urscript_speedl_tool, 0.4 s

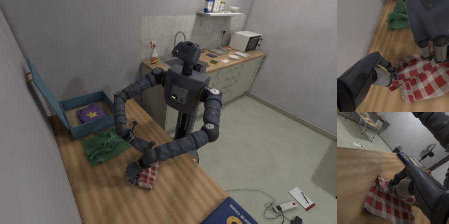R -51 814 600, 30 95 -11, 89 -31 -33, 0, tips 13 43 124, 21 47 124, 5 54 127, -12 47 122, -27 49 109. L -99 813 459, 14 99 -2, 98 -15 -15, 0, tips 16 -37 125, 21 -49 125, 8 -50 125, -12 -47 122, -28 -49 109. Base. Camera 1690, 5 62 78, 100 -9 0

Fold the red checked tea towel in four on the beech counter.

speedl(in_tool([-0.002, 0.024, -0.135, 0.33, -0.01, 0.00]), a=5) # right
rq_move(255) # right
set_thumb([0.000, 0.000, 0.000]) # right
set_index([0.000, 0.000, 0.000]) # right
set_middle([0.000, 0.000, 0.000]) # right
set_ring([0.000, 0.000, 0.000]) # right
set_little([0.000, 0.000, 0.000]) # right
speedl(in_tool([0.003, 0.001, -0.137, 0.18, 0.00, 0.00]), a=5) # left
rq_move(255) # left
set_thumb([0.000, 0.000, 0.000]) # left
set_index([0.000, 0.000, 0.000]) # left
set_middle([0.000, 0.000, 0.000]) # left
set_ring([0.000, 0.000, 0.000]) # left
set_little([0.000, 0.000, 0.000]) # left
set_base([0.000, 0.000, 0.000])
